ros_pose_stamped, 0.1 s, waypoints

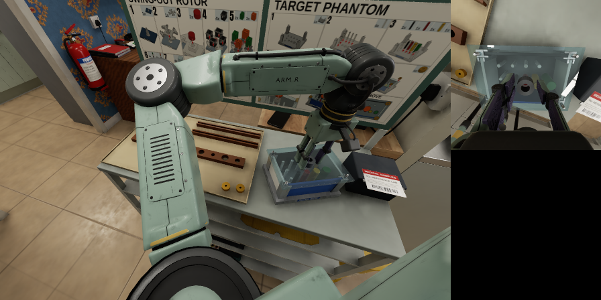R 424 -371 974, 0 0 -100, -25 -97 0, 42. Base. Head -23 47. Camera 229 -31 1346, 63 -27 -73, -39 -92 0
pose: {position: {x: 0.4239, y: -0.3714, z: 0.9742}, orientation: {x: -0.992, y: 0.126, z: -0.001, w: 0.002}}
gripper: {position: 0.0420}
base: {forward: 0.0000, left: 0.0000, turn_left: 0.000}
head: {pan: -0.401, tilt: 0.821}

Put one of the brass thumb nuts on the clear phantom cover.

pose: {position: {x: 0.4241, y: -0.3699, z: 0.9941}, orientation: {x: -0.992, y: 0.127, z: -0.001, w: 0.002}}
base: {forward: -0.0001, left: -0.0001, turn_left: 0.001}
head: {pan: -0.397, tilt: 0.820}
